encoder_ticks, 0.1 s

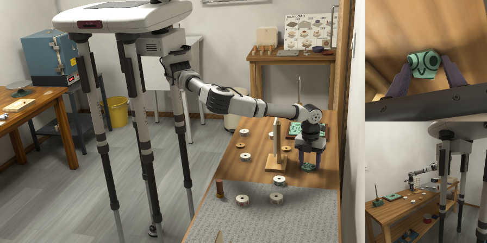R joints 41 87 -106 81 -91 74 -44, 818 -18 21, 0 -1 -100, 99 -11 0, 54. Torso joints 656. Base. Camera 1110 -1451 877, -47 78 -40, 87 48 -10
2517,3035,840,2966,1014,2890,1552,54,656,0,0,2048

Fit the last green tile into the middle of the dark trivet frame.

2519,3042,845,2972,1019,2895,1553,44,656,0,0,2048
